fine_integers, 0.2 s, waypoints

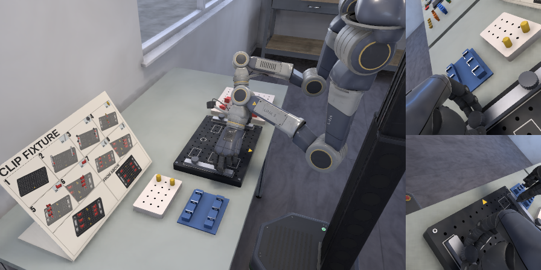R 387 -65 37, -1 0 -100, -40 92 0, 18, tips 15 29 124, 24 62 125, 7 63 125, -10 42 56, -22 42 51. L 389 236 35, 0 0 -100, -10 -100 0, 18, tips 15 -29 124, 23 -63 125, 6 -62 125, -10 -42 56, -22 -42 51. Base. Camera 196 962 709, 28 -76 -59, -94 -35 1
38749,-6453,3667,6439,-30693,13,1816,1488,2940,12379,2447,6245,12516,664,6267,12486,-1032,4178,5635,-2179,4156,5109,38885,23574,3549,-31371,1500,60,1846,1490,-2883,12423,2300,-6261,12497,560,-6197,12470,-1015,-4236,5600,-2179,-4196,5078,0,0,0

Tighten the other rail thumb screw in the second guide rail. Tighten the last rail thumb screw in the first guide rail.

38739,-6479,3622,1422,-31319,-1,362,1622,4409,11972,2279,5392,12244,630,5608,12248,-1015,4361,5553,-2135,4149,5103,38845,23622,3505,-30768,6673,17,298,1701,-4434,12008,2276,-5496,12276,556,-5640,12267,-1029,-4266,5566,-2126,-4155,5102,8,2,1
